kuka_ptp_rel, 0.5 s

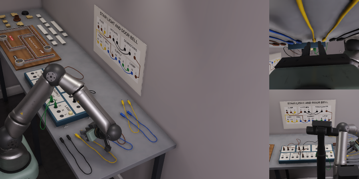R joints 2 33 -45 109 41 107 10, 374 -111 26, -22 81 -54, -96 -27 0, 26. Torso joints 343. Base. Camera -151 -1177 1168, 49 64 -59, 83 -55 9

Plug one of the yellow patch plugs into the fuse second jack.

PTP_REL {A1 0.24, A2 0.70, A3 0.39, A4 0.55, A5 0.22, A6 -0.49, A7 -0.59}
GRIP(0.0)
